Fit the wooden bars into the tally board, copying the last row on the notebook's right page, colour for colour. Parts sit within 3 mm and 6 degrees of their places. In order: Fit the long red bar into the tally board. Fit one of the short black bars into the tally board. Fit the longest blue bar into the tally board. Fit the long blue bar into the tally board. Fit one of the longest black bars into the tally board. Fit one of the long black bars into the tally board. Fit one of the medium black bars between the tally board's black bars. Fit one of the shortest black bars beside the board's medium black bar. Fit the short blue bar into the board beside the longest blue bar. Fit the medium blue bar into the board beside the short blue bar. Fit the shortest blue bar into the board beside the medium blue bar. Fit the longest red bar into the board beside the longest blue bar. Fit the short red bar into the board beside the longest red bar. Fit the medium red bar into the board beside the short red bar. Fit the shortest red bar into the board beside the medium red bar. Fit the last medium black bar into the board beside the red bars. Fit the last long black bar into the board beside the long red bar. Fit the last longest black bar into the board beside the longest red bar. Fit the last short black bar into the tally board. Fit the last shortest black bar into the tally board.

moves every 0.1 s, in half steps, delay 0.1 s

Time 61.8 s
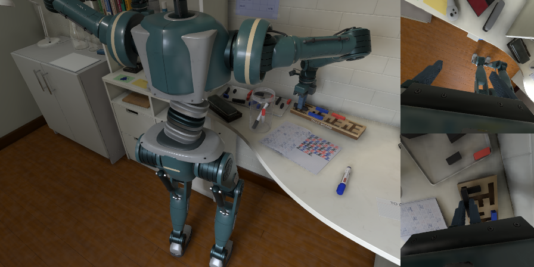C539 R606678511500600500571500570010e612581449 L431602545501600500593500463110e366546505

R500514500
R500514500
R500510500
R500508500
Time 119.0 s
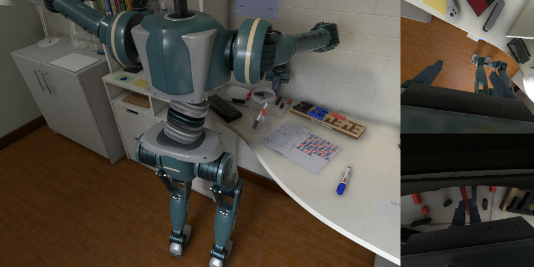C539 R585674535500600500595500469010e604581470 L431602545501600500593500463110e366545505

R568492427498456500500
R568498427498456500500
R568498429500456500500
R568500429500456498500e522490427
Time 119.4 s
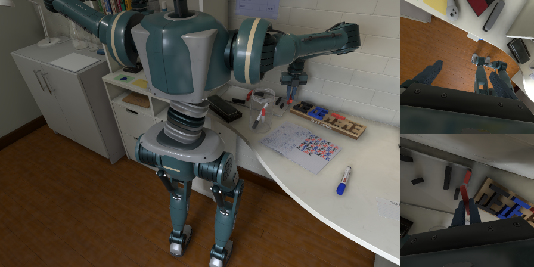C539 R600672519499600500600501500010e611579453 L431602545501600500593499463110e366545505

R569500427498456498500e517490432
R569500427498456500500e514494433
R568502429500456500500
R568506429500456500500
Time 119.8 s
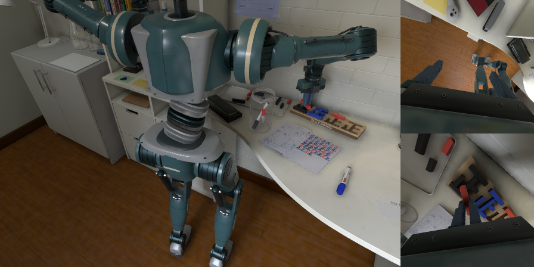C539 R615672504500600500594500533010e614578438 L431602545501600500593499463110e366545505

R568510427500456500500
R566508430500458498500
R561508435500460498500
R547506452498470500500
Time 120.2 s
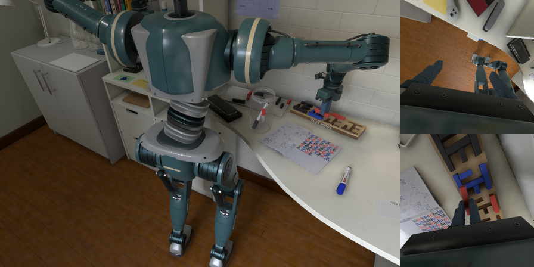C539 R629674488500600500580500561010e614579425 L431602545501600500593500463110e366545505

R530506471498480500500
R513504487
R503504495
R500504500502500500500
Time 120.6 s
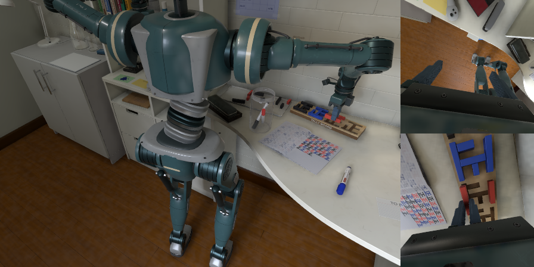C539 R634675483500600500571500570010e614579423 L431602545501600500593500463110e366545505

hold
hold
hold
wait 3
R500506500
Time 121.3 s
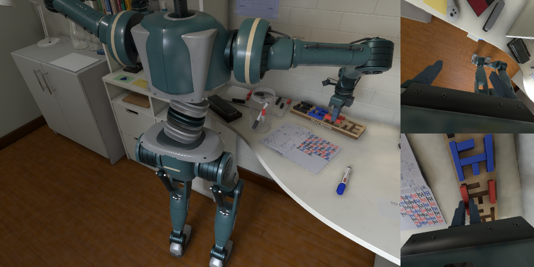C539 R634676483500600501571500570010e614579423 L431602545501600500593500463110e366545505

R502514500
R502518500
R500518500
R498516500
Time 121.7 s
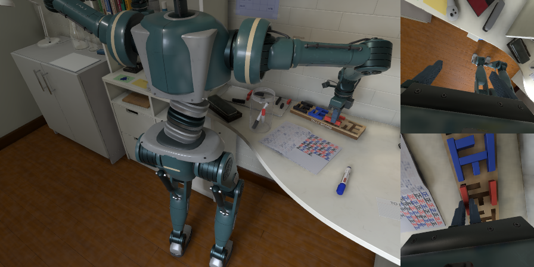C539 R634679483500600501571500570010e614580425 L431602545501600500593500463110e366545505

R500514500
R500510502
R500510500
R500506500
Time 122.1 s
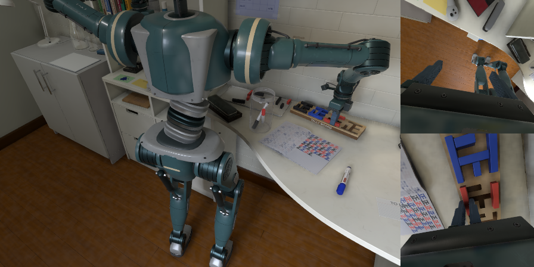C539 R634682483500600501571500570010e614581426 L431602545501600500593500463110e366545505

hold
hold
R500502500498500500510
R500502500498500500504
hold
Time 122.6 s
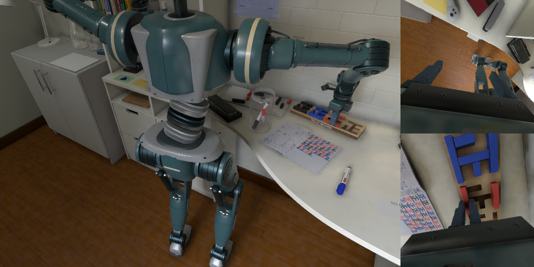C539 R634682483500600500571500570016e614581427 L431602545501600500593500463110e366545505

R500494500
R500486500
R500476500
R498474502
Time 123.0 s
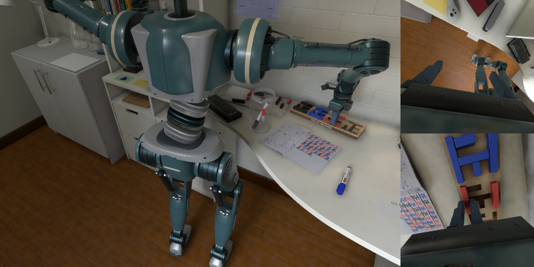C539 R634680483500600500571500570014e614580425 L431602545501600500593500463110e366545505

R491478514502512500500
R478484532502526502505
R461486556505544505500
R448486577509558504500
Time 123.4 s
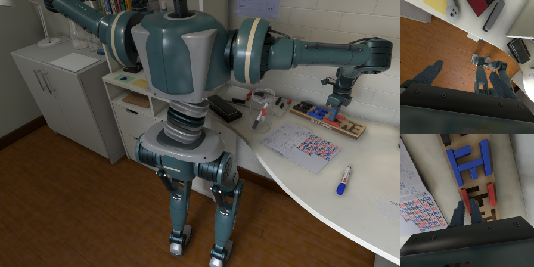C539 R631675487499600501580500560019e614580427 L431602545501600500593500463110e366545505

R443492585509566504500
R444498587509568504500
R441502585511568502500
R441502585511568502500e493500559
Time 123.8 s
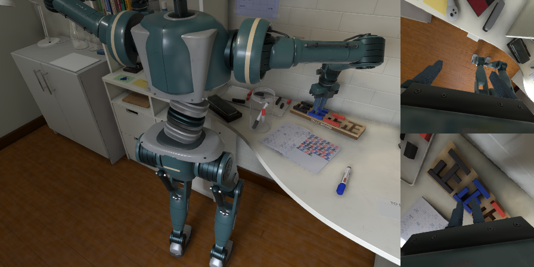C539 R619674506499600509599500516019e614581438 L431602545501600500593500463110e366545505

R443502585510568500500e489500568
R445504584510568498500e484506573
R445510582512568497500e478510577
R448512577510564498500
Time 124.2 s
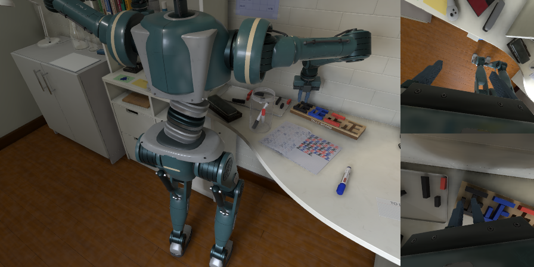C539 R607675524506599515594499466019e611582454 L431602545501600500593500463110e366545505

R460512556508548498500
R475510534505530497500
R491506514502514500500
R499506504500504500500
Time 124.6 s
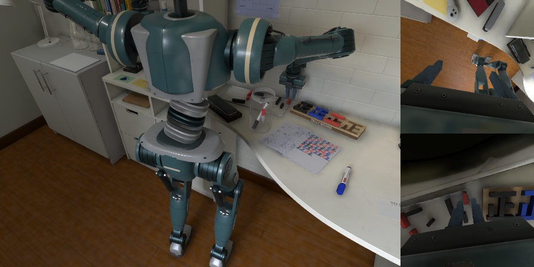C539 R600677535513598517579500439019e607584463 L431602545501600500593500463110e366545505

hold
hold
hold
hold
hold
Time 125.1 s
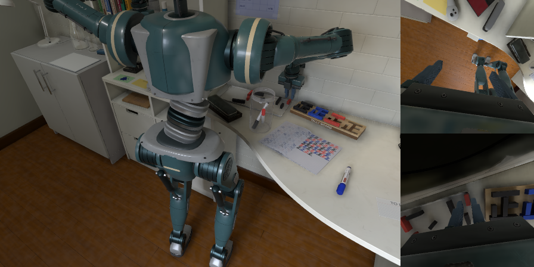C539 R600678535513598516579500439019e607584463 L431602545501600500593500463110e366545505

R500508500
R500518502500498500500
R500526502
R500528502
R500522500
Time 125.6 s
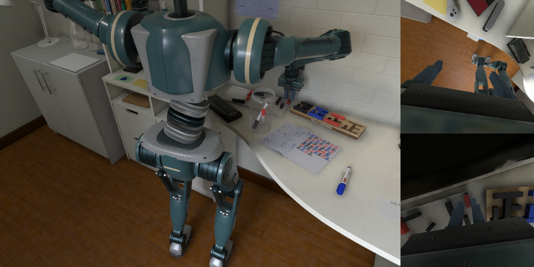C539 R600682535513598516579500439019e606587465 L431602545501600500593500463110e366545505

R500512500
R500504500
hold
R500500500500500500481
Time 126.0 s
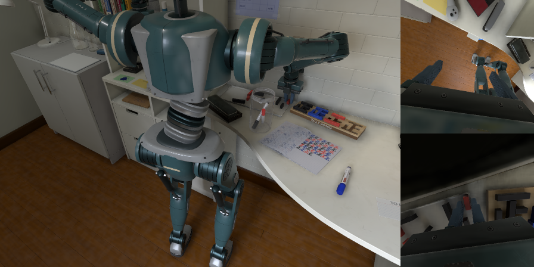C539 R600684535513598516579500439019e605588465 L431602545501600500593500463110e366545505

hold
hold
hold
R500498500
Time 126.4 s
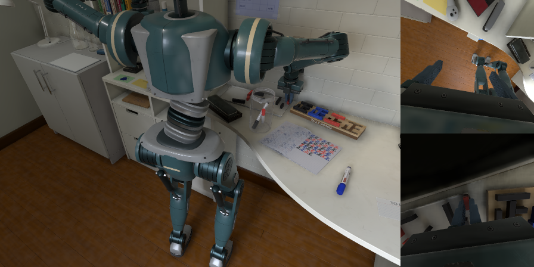C539 R600684535513598516579500439010e605588465 L431602545501600500593500463110e366545505

R500490500
R500482500
R500470500
R502462500e508476492
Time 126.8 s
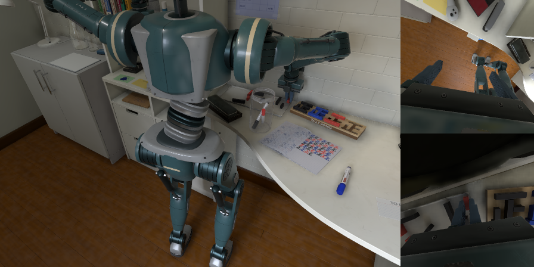C539 R600681535513598516579500439010e606586464 L431602545501600500593500463110e366545505

R509466488e511474485
R522472470500502500500
R541474446500506500500
R557476426500508500500
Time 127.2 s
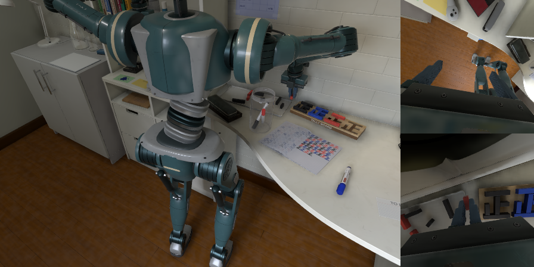C539 R605674529513598516578500438010e610581456 L431602545501600500593500463110e366545505

R565484415500508500500
R566496413500508500500
R568502413498508500500
R568504411498508500500
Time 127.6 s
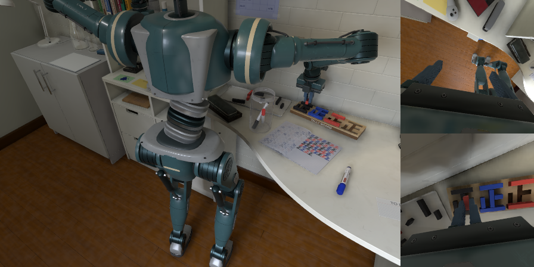C539 R619672510514598516574500433010e614580437 L431602545501600500593499463110e366545505

R564508414500508500500
R560512421500508500500
R546510442
R529508465500504500500
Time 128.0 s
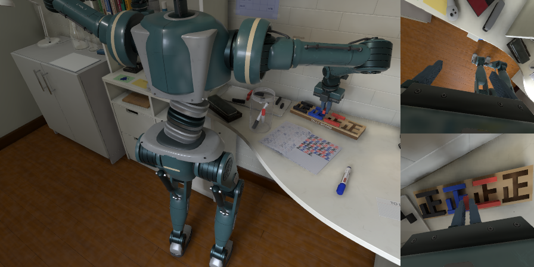C539 R631674494514598515571500430010e614580423 L431602545501600500593500463110e366545505

R512506483
R505506495
hold
hold
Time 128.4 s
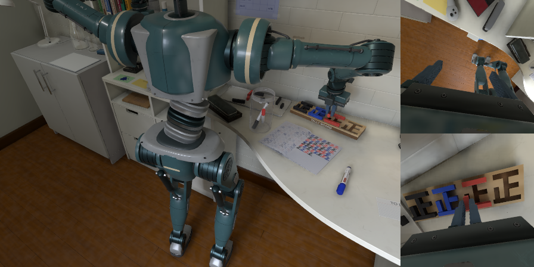C539 R633675492515598515570500429010e614580422 L431602545501600500593500463110e366545505

hold
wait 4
R500504500
R500506500
R500510500
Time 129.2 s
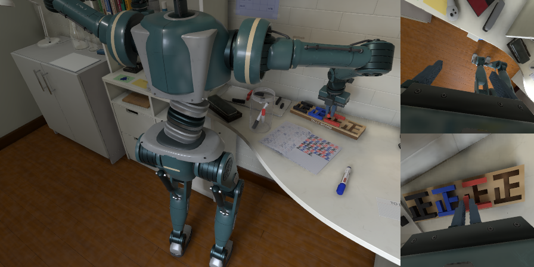C539 R633676492515598515570500429010e614580422 L431602545501600500593500463110e366545505

R500512500e503494512
R500514500e501498514
R502514500
R502516498
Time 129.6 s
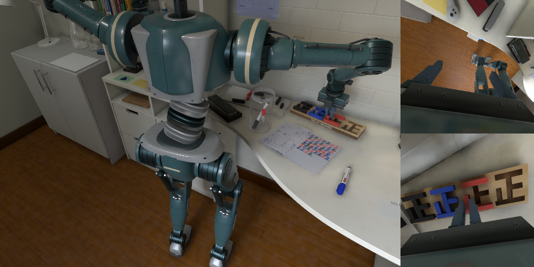C539 R633679492515598515570500429010e614580424 L431602545501600500593500463110e366545505

R500512500
R498510500
R500508500
R500506500
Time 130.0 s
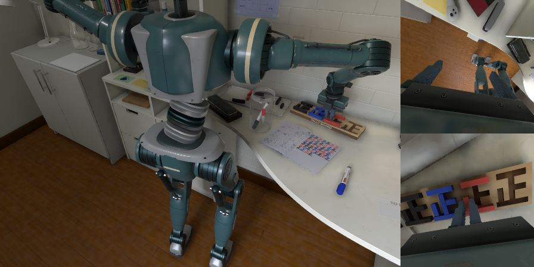C539 R633681492515598515570500429010e614581425 L431602545501600500593500463110e366545505

hold
hold
R500502500500500500510
R500502500500500500504
R500496500
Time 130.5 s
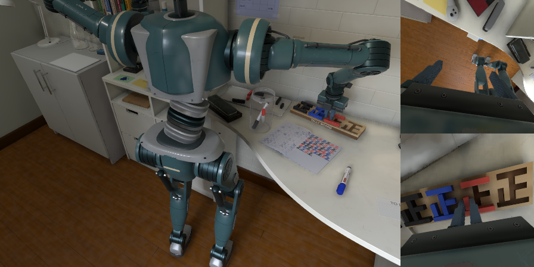C539 R633681492515598515570500429020e614581426 L431602545501600500593500463110e366545505

R500488500
R500482500
R500476500
R492476508
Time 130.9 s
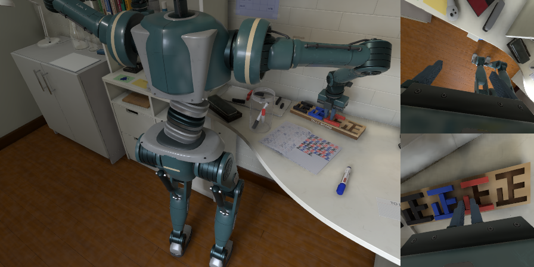C539 R633679492515598515570500429014e614580424 L431602545501600500593500463110e366545505

R480482519498498500500
R457488536497496503505
R433490556497496505500
R417492570495494505500e501498566
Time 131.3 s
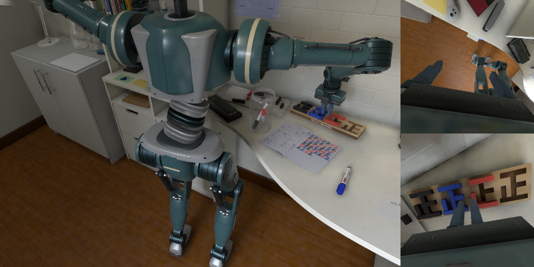C539 R626675497513598514571500430019e614580429 L431602545501600500593500463110e366545505

R414494573495494503500e497498577
R414496571495494503500e492500582
R414500571495494505500e486506583
R414502573495494505500e481504586
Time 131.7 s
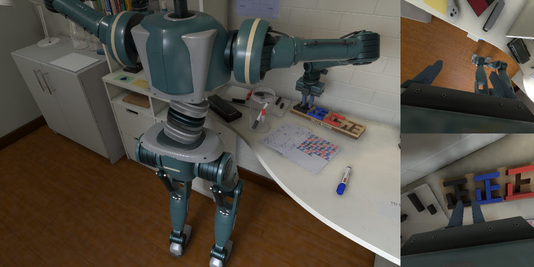C539 R608674513510599510575499433019e613580446 L431602545501600500593500463110e366545505

R414502571497494505500
R416502571497494505500
R416502571495494505500
R416502571495494503500
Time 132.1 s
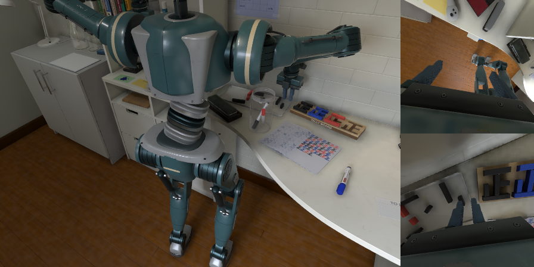C539 R590674528506600508577500437019e606583465 L431602545501600500593500463110e366546505

R414504571495494503500e447512584
R414506571495494505500e441512581
R416508571497494505500e435518576
R417510570497494503500e430524569
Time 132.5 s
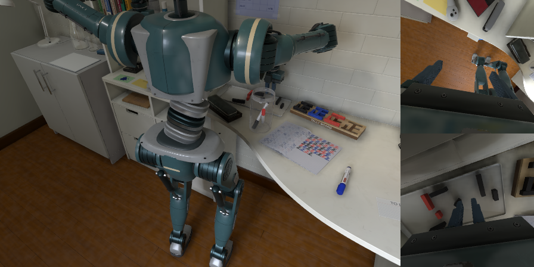C539 R571675544503600503580500440019e594586483 L431602545501600500593500463110e366545505

R419512568497494503500e423528567
R432510554497494503500e431524550
R453506537498496502500e450516532
R476506522
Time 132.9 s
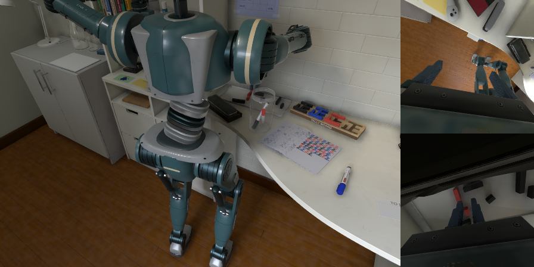C539 R555677557500600500583500444019e580591494 L430602545501600500593500463110e366545505

R492508508
R500506502500500500500
hold
R500500500
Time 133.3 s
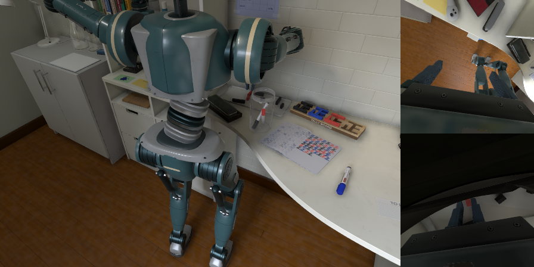C539 R554678559500600500583500444019e578592495 L431602545501600500593500463110e366545505

hold
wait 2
R500508498
R500518498
R500526498
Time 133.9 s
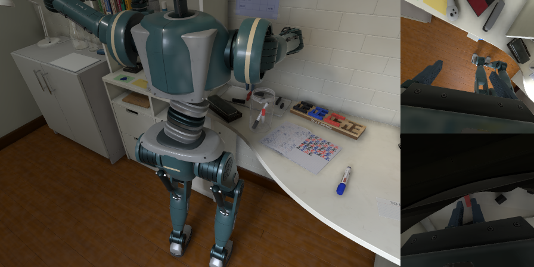C539 R553680558500600500583500444019e577593495 L431602545501600500593500463110e366545505

R500528500
R500522500
R500512500
hold
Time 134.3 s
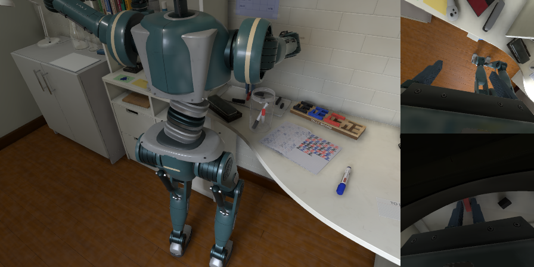C539 R553685558500600500583500444019e576596495 L431602545501600500593500463110e366545505

hold
R500500500500502500481
hold
R500500500500500500500
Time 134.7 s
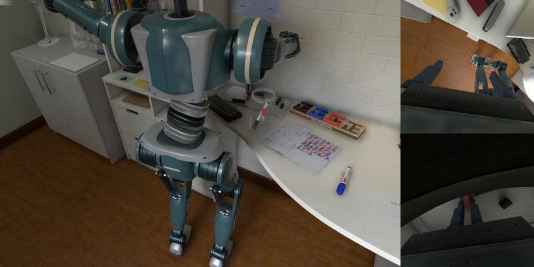C539 R553685558500600500582500443011e576596495 L431602545501600500593500463110e366545505

hold
R500498500
R500490500
R500482500
R500472500
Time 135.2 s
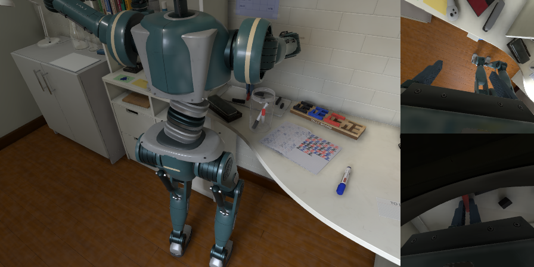C539 R553683558500600500583500444010e576595495 L431602545501600500593500463110e366545505

R504464499
R514468489
R527478475498502500500e536476479
R552480457500504500500e556472467
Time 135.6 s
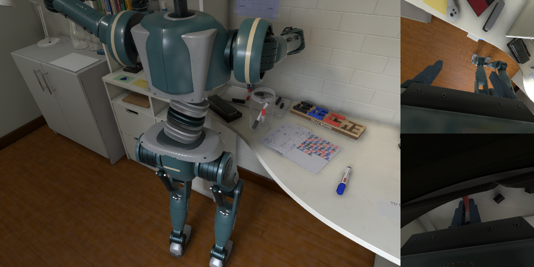C539 R555677556500600500583500444010e582590492 L431602545501600500593500463110e366545505

R571478443500504500500e572470447
R579480435500506500500e572474438
R581486432498506500500e563478436
R581494432498506500500e557484434
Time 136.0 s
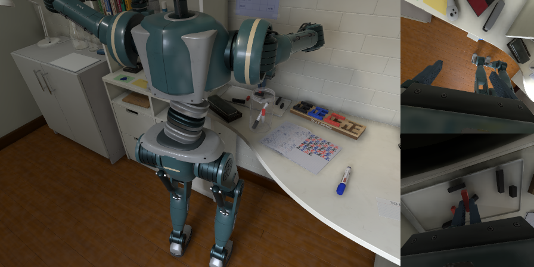C539 R570673544500600501580500440010e597584479 L431602545501600500593500463110e366546505

R581498434e551488429
R581502432500504500500e547492426
R583500432500506500500e541492427
R583500434498506500500e535492426
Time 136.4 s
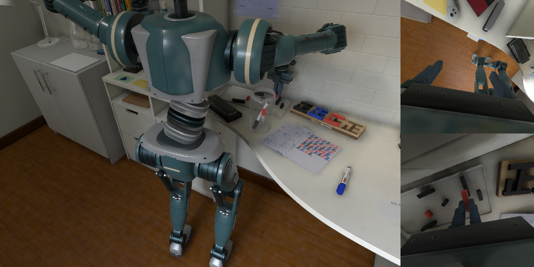C539 R588673529500600500578500438010e607582463 L431602545501600500593499463110e366546505

R581500434498506500500e528492432
R581500432500506500500
R583500432500504500500
R583502434500504498500
